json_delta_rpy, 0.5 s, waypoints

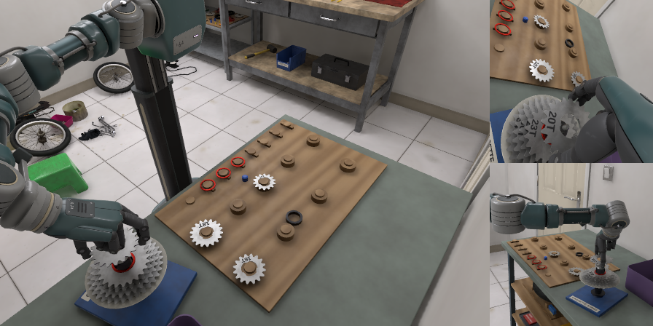R 426 -584 170, 1 0 -100, 60 80 1, 80, tips 15 -1 125, 23 94 126, 6 94 125, -10 42 58, -22 41 53. Base. Camera 815 -719 653, -42 61 -67, 84 55 -4

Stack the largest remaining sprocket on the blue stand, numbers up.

{"arm": {"position": {"x": 0.9, "y": 0.0, "z": -4.7}, "rotation": {"roll": 1.3, "pitch": 2.7, "yaw": 0.5}, "grip": 0.68, "thumb": {"thumb_x": -1.0, "thumb_y": 6.0, "thumb_z": 1.0}, "index": {"index_x": 0.6, "index_y": -2.7, "index_z": 0.8}, "middle": {"middle_x": 0.0, "middle_y": -2.8, "middle_z": 0.0}, "ring": {"ring_x": -0.1, "ring_y": -0.6, "ring_z": 0.6}, "little": {"little_x": 0.3, "little_y": 0.0, "little_z": 0.4}}, "base": {"forward": -0.1, "left": 0.0, "turn_left": 0.0}}
